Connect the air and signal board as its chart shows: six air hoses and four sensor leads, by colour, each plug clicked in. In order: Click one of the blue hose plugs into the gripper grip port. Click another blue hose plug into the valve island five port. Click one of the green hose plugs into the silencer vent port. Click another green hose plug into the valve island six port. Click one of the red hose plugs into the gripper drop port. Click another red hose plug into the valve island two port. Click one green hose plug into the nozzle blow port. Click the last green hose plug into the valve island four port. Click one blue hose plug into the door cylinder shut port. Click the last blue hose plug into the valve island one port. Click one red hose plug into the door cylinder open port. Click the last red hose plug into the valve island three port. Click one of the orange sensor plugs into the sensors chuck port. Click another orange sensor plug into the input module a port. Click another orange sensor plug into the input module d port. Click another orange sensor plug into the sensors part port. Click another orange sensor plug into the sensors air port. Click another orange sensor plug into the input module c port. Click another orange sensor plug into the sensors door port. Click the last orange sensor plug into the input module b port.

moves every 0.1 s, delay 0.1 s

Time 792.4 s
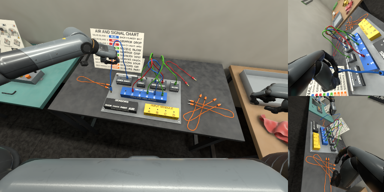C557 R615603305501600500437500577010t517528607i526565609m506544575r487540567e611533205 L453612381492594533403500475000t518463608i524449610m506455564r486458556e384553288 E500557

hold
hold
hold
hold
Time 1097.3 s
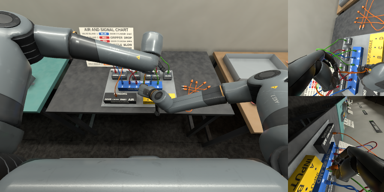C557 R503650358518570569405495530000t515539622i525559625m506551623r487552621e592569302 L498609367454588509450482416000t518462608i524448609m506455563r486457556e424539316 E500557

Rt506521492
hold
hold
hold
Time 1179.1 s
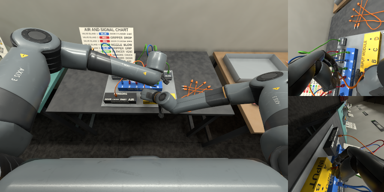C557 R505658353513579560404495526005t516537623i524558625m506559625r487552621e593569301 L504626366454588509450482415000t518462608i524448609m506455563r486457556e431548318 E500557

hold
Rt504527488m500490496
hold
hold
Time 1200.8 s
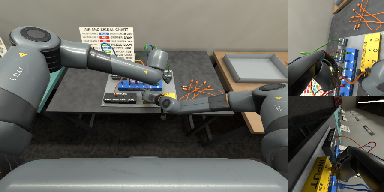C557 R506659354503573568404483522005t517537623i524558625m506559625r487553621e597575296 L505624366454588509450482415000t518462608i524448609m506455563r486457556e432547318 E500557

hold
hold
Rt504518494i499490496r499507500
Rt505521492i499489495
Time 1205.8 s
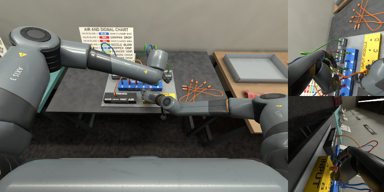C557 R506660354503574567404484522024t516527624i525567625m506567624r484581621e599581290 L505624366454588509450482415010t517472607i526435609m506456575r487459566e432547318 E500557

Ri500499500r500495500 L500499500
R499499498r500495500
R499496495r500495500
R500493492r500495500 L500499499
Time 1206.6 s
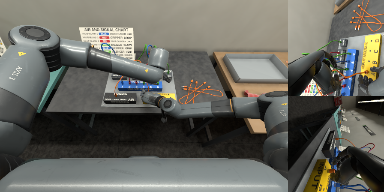C557 R506656348503574567404484522025t516526623i525567625m506567625r485571621e601578290 L506622366454588509450482416010t517472607i526435609m506456575r487459567e432546318 E500557

R508485473498503500500 L507476496501502500500
R517484480497507500500 L502479493502504501500e497487499
R528484492495511500500 L490484485503507501500e484486496
R537484503493514501500 L478491478505511501500e468487491
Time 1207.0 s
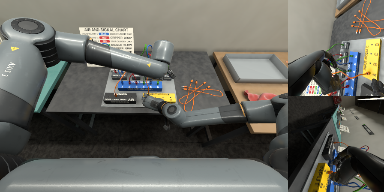C557 R510650337506576565405484528025t516526623i525567625m506567625r486568621e607574286 L508613364454588511447483417010t517472607i526435609m506456575r487459567e432542318 E500557

R541483509493516502500e519473486 L469499473507515501500
R543482512493517502500 L465506471508517501500
R546485513492517502500 L466516472509517501500
R547488513492517502500 L470525474509518501500
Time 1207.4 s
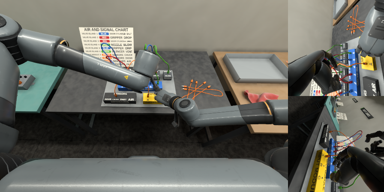C557 R528642339518583553415486550025t516526623i525567625m506567625r486568621e615562279 L496611353457585530431490428010t517472607i526435609m506456575r487459567e415538312 E500557

R548491514493518503500 L474531477508518500500
R549496513493518504500 L476534479508518500500
R549499513494517504500e507480485 L476535479509518499500
R549499513494517505500 L477534479508517498500
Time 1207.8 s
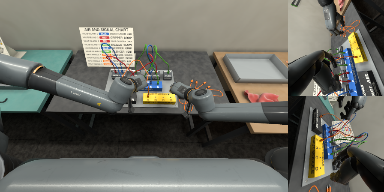C557 R549639344525589537432489572025t516526623i525567625m506567625r486568621e621552270 L485623344468579552414498449010t517472607i526435609m506456575r487459567e398546303 E500557

R549499513494517505500 L480529482507515498500
R551499512494517505500 L485523487505511499500
R551499513495518506500 L492513493502506500500
R550501513495518506500 L498504499501502500500
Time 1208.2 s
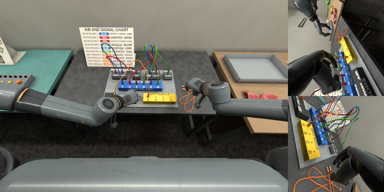C557 R572638349526594522453492588025t516526623i525567625m506567625r486568621e623545264 L477635337482574565405505469010t517472607i526435609m506456575r487459567e387553292 E500557

R548505514496517506500
R544508515497517507500 L500500501
R540514515497517507500
R537518516497517507500
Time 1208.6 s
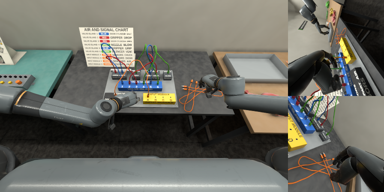C557 R592641354520598509479495598025t516526623i525567625m506567625r486568621e623543261 L476636336484573566405505471010t517472607i526435609m506456575r487459567e386554291 E500557

R536521518498517507500e496511515
R535522518498517508500
R534523518499517508500
R533522516499517507500
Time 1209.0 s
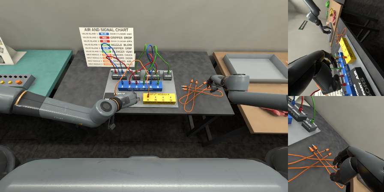C557 R608650361509600501506498600025t516526623i525567625m506567625r486568621e622548267 L476636336484573566405505471010t517472607i526435609m506456575r487459567e386554291 E500557

R528518513500514506500
R521513510500510504500
R511507505500506502500
hold
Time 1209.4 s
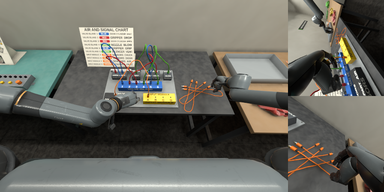C557 R620658367500600499526501596025t516526623i525567625m506567625r486568621e619554273 L476636336484573566405505471010t517472607i526435609m506456575r487459567e386554291 E500557

hold
hold
hold
hold
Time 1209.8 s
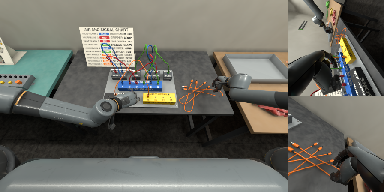C557 R621658367499600500528501596025t516526623i525567625m506567625r486568621e619555273 L476636336484573566405505471010t517472607i526435609m506456575r487459567e386554291 E500557

Rt500499500i500502500
Rt500491502i501511502m500492494r500495497
Rt500477502i502524502m500479477r501481485
Rt501467499i503531499m500477461r502471464
Rt501470497i503527497m500486460r501478455
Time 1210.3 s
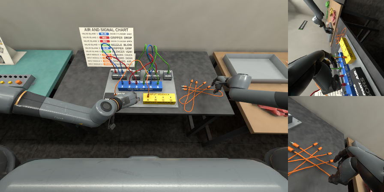C557 R621658367499600500528501596040t516512626i527584627m506552611r487555612e619555273 L476636336484573566405505471010t517472607i526435609m506456575r487459567e386554291 E500557

Rm500498475r500491462
Rt500491498m500500488
Rm500500495r500501492
hold
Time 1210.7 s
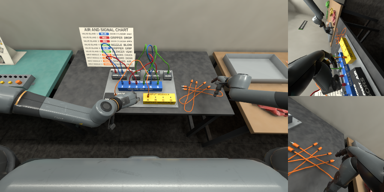C557 R621658367499600500528501596071t517487622i529605624m506544577r487540568e619555273 L476636336484573566405505471010t517472607i526435609m506456575r487459567e386554291 E500557

Rm500500499
R496508500t500506502i499490501
R490523501501499499500t500512502i499485501
R489525501501498499500t500514501i499486499
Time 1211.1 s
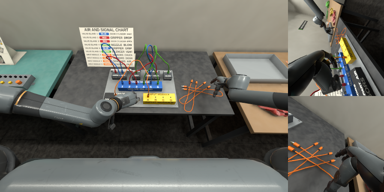C557 R619661368499600500528500596066t517490623i528599625m506544575r487540567e619556274 L476636336484573566405505471010t517472607i526435609m506456575r487459567e386554291 E500557

R494513500t500511499i499488492 L500500500
R499502500t500509494i499488485
Rt500511486i499489486
Rt500512485i499490491
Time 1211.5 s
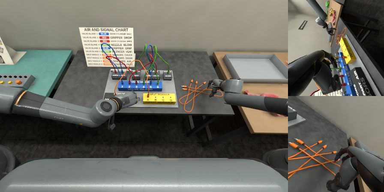C557 R617666368500600500526500596040t517506621i527580614m506544575r487540567e618562274 L476636336484573566405505471010t517472607i526435609m506456575r487459567e386554291 E500557

R500500500t500510489i499489497
Rt500511495i499489499
Rt500510499i499490500
Rt500511500i500495501
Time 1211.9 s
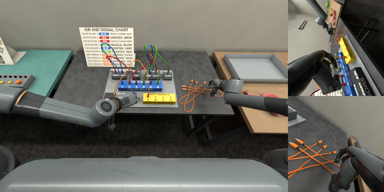C557 R617666368500600500526500596020t517519608i526568609m506544575r487540567e618562274 L476636336484573566405505471010t517472607i526435609m506456575r487459567e386554291 E500557

Rt500508500i500497500
Rt500498499i500497499
Rt501504497i499490495m500500497r500501498
Rt500499500i500500501m500499500r500501500
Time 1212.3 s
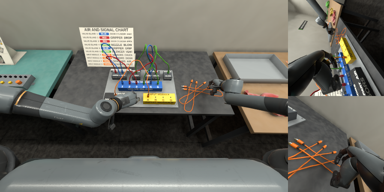C557 R617666368500600500526500596010t517526607i525562608m506544575r487540567e618562274 L476636336484573566405505471010t517472607i526435609m506456575r487459567e386554291 E500557

Rt500502501m500500501
Rt500499501i500503502m500500501r500500501
R500507501t500502500i500502500
R500517504
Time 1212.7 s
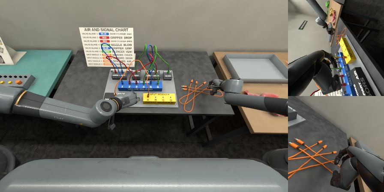C557 R617667368500600500526499596008t518528608i525562609m506544575r487541567e618562274 L476636336484573566405505471010t517472607i526435609m506456575r487459567e386554291 E500557

R500523505
R501523505
R500520504500501500500
R500516502
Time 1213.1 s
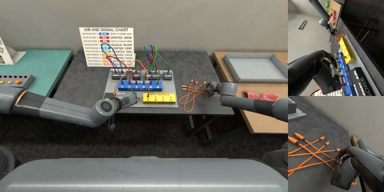C557 R617676370500600500526500596007t518530607i525563609m506544574r487541567e614570277 L476636336484573566405505471010t517472607i526435609m506456575r487459567e386554291 E500557

R500512501
R500509500
R500505500
hold
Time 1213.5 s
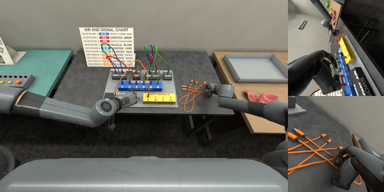C557 R618681371500600500527500596007t518530607i525563608m506544574r487541567e612575278 L476636336484573566405505471010t517472607i526435609m506456575r487459567e386554291 E500557

hold
Ri500500501
hold
hold
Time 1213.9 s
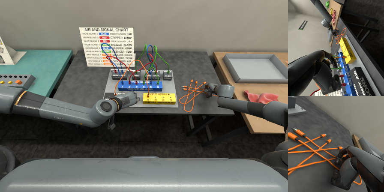C557 R618681371500600501527499596007t518530607i525563609m506544574r487541567e612576278 L476636336484573566405505471010t517472607i526435609m506456575r487459567e386554291 E500557

hold
Rt500504500i500495500
R500502499
Rt500504500i500495499
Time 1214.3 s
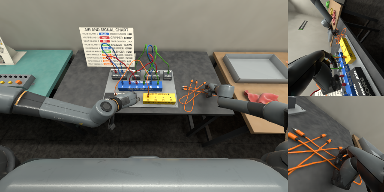C557 R618681371500600501527499596005t518531607i525561609m506544574r487541567e612576278 L476636336484573566405505471010t517472607i526435609m506456575r487459567e386554291 E500557

Rt500503500i500495499
Ri500495500
Rt500502500i500495500
Rt500503500i500495500
